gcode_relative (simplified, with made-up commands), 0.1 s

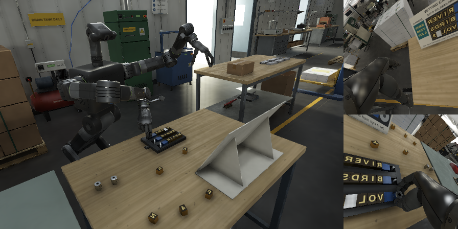R 394 -63 45, 0 0 -100, 57 -82 0, 20, tips 14 28 125, 24 62 126, 6 63 126, -10 42 56, -22 41 51. L 540 339 356, 0 0 -100, -100 1 0, 96, tips 15 12 123, 21 -106 124, 4 -106 125, -13 -107 122, -28 -104 102. Base. Camera 980 -853 612, -44 79 -42, 88 47 -4

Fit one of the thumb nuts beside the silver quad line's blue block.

T1 G91 G1 X0.2 Y0.0 Z-0.6 A0.0 B0.0 C6.0 S22.0
T1 M100 (thumb) -0.3 -1.8 0.4
